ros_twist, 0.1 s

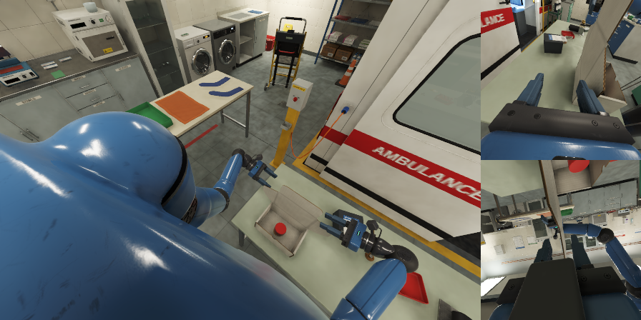R 457 -90 256, 1 94 -34, -100 1 0, 40. L 521 198 167, 12 -93 -34, -99 -12 0, 65. Base. Camera 87 48 920, 46 39 -80, 65 -76 0

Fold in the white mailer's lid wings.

right_twist: {linear: {x: -0.001, y: 0.134, z: -0.002}, angular: {x: 0.00, y: 0.00, z: 0.00}}
right_gripper: {position: 0.037}
left_twist: {linear: {x: 0.000, y: 0.000, z: 0.000}, angular: {x: 0.00, y: 0.00, z: 0.00}}
left_gripper: {position: 0.065}
cmd_vel: {linear: {x: 0.000, y: 0.000}, angular: {z: 0.00}}
